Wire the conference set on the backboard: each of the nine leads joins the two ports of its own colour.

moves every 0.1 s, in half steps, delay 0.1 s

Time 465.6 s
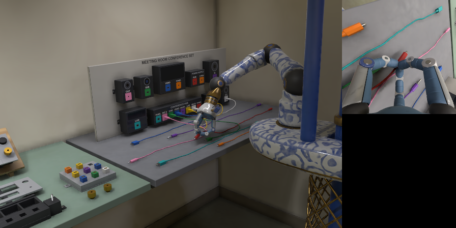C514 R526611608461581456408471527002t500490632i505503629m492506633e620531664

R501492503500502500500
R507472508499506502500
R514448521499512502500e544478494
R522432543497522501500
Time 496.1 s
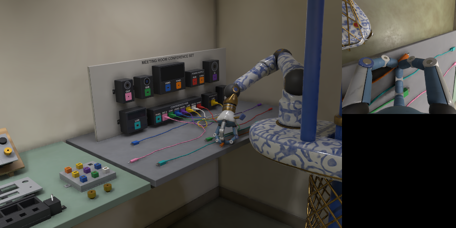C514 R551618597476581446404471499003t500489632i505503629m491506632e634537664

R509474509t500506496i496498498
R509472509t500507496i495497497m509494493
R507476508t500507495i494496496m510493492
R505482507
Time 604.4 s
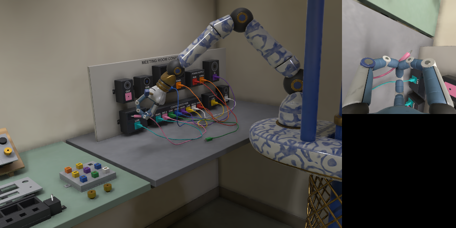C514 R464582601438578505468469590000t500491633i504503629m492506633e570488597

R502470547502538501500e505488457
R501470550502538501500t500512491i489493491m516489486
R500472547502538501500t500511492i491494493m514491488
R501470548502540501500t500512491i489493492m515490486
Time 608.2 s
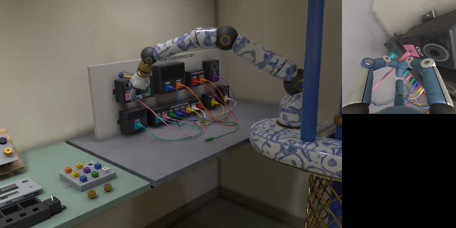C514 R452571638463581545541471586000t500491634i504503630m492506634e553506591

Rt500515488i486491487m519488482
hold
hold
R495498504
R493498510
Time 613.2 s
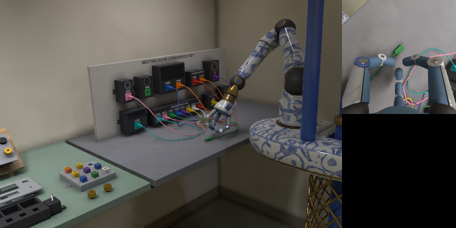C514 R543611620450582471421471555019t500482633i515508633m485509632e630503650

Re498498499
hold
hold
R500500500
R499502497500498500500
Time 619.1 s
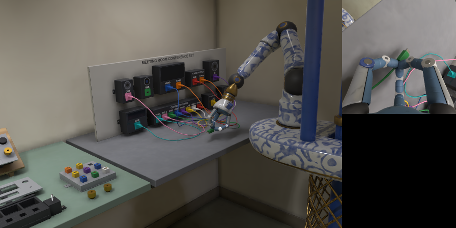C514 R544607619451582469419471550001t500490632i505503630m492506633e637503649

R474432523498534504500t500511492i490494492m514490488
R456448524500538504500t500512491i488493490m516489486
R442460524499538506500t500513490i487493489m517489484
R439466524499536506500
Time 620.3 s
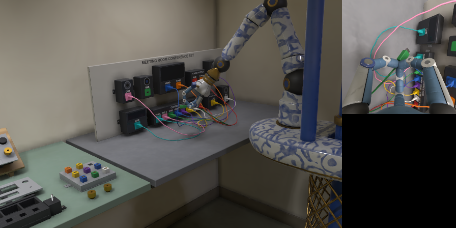C514 R512582635437576515480465592000t500491633i505503630m492506633e603475609

R456476519505528503500
R457476518506528501500
R457478518504528500500
R454476519504530502500
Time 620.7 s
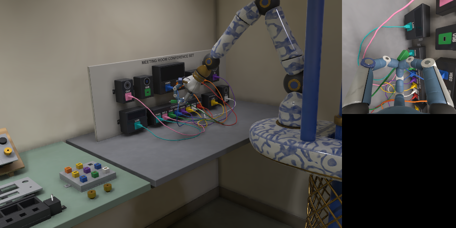C514 R502577639440575529500464593000t500491633i505503630m492507634e591475593

R448474525505534503500
R441470525508536502500
R436472527508538502500
R435480533506536501500
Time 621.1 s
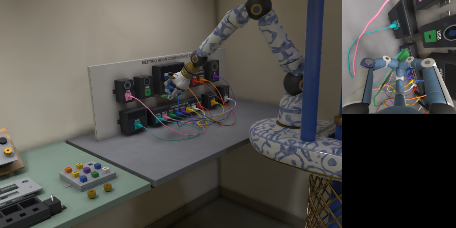C514 R491571644447573544523462590000t500491633i505503630m492507634e576483575

R440494541506532501500
R448506543506526501500
R460510537504520500500
R473510529503514499500
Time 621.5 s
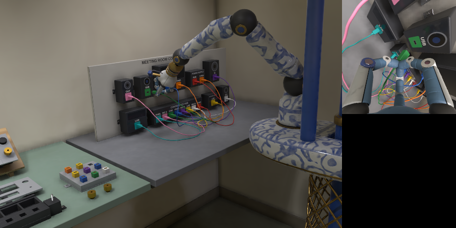C514 R479570653458571556542460582000t500491633i505503630m492507634e561497567

R490506515502506501500t500512491i488493491m516489486
R498502504t500510493i490494493m514490488
hold
Ri490494492
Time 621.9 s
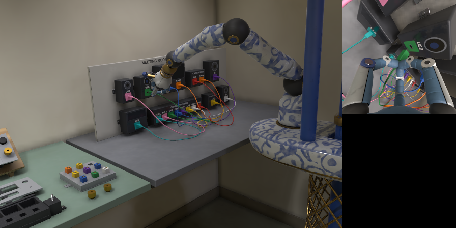C514 R477570656460571559545460580000t500491633i505503631m492506634e559499567

Rt500511492
R502500501
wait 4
R499498502500502500500
R495498504500504500500
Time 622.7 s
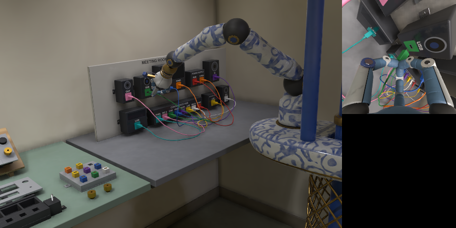C514 R477571656460570559545460579000t500491633i505503631m492506634e559500567

R491496504498508499500
R490494506498508499500
R492496507498508499500
R494500506498506499500
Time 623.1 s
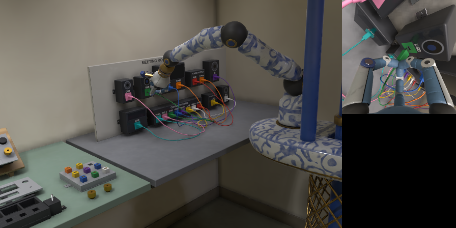C514 R475570657464571560549460577000t500491633i505503631m492506634e556503567

R496502507
R499502506
R500502504
R500504504
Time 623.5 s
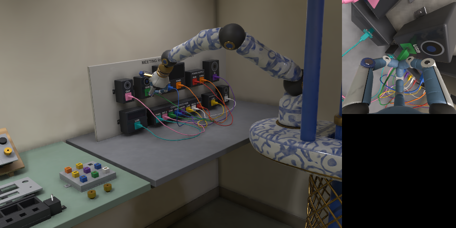C514 R475570658465572560550460577000t500491633i505503631m492506634e555504568

R499504506
R499502506
R497500505i489494492m515489487
R494500506t500513491i488493490m516489485
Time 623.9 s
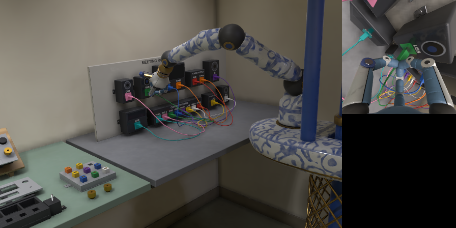C514 R475571659465572560550460577000t500491633i505503631m492506634e555504569

R492498507t500514489i486492488m518488483
Ri485491487m519487482
hold
hold
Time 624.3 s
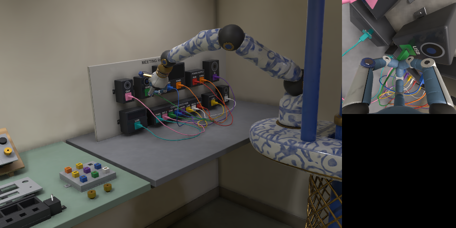C514 R474571659465572560550460577000t500491633i505503631m492506634e554505569

R494500508
R492500511
R488500514
R487500516
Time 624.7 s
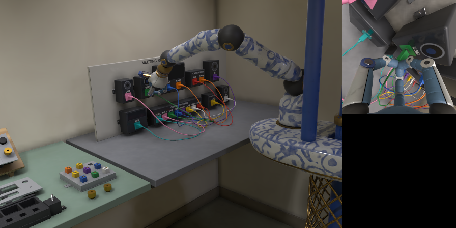C514 R474571660465572560550460577000t500491633i504503630m492506634e554505570

R487500516
R489500517
R492500511
hold
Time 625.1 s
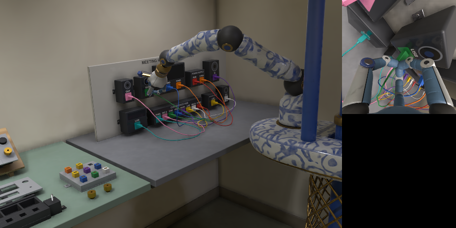C514 R473570661465572560550460577000t500490633i504502630m491506634e553506571

hold
R498500504t500512491i489493490m517489484
R504498497t500501496i501500497m505496492
R504498497t500488499i514508501m491504497
Rt500483500i519511502m485508498
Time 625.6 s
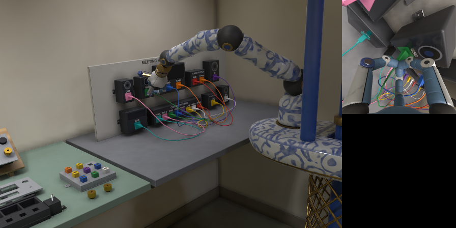C514 R473570661465572560550460577003t500489632i506503629m491506632e554505570

Rt500483502m483509500
R502498496t500491500m490506501
R511492488t500498500
R521482477
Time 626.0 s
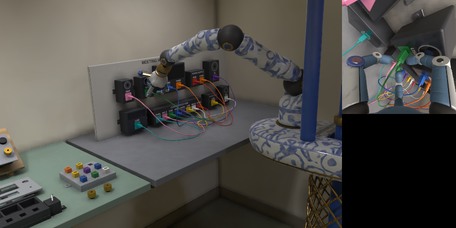C514 R474570659465572560550460577038t500473633i523513632m476514632e555504569

R537470465t500501500m501500501
R550462457
R567456454
R583454456
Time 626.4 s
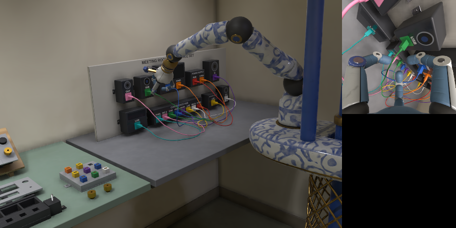C514 R484563651464572560550461577037t500474633i523513632m477514633e564495561

R598468457501502498500
R606484459
R609496461
R608500462500502500500
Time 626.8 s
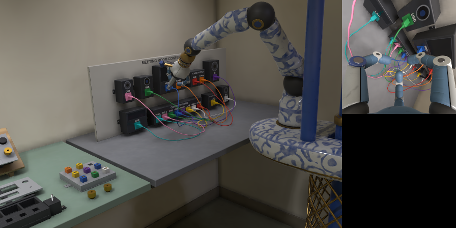C514 R505559642464572560550460577037t500474633i523513632m477514633e582485552

R595512467
R576526472
R552532483
R533528488
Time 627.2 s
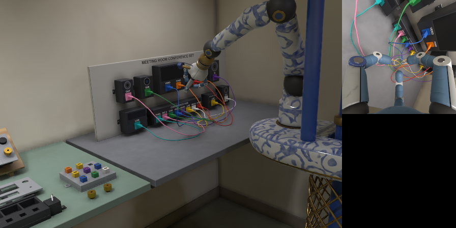C514 R521563636464572560550461577037t500474633i523513632m477514633e594482546

R516516495
hold
hold
R500500500
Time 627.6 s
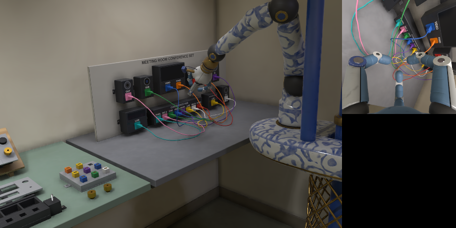C514 R523566636465572560551460577037t500474633i523513632m477514633e594482545

hold
hold
hold
hold
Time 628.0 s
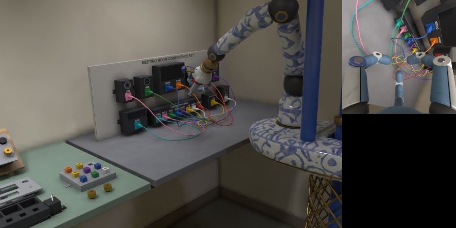C514 R523566635465572560551460577037t500474633i523513632m477514633e594482545

hold
hold
hold
hold
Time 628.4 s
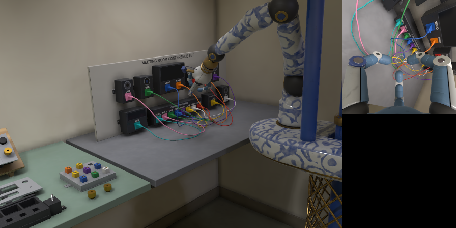C514 R523566635465572560551460577037t500474633i523513632m477514633e594482545

done
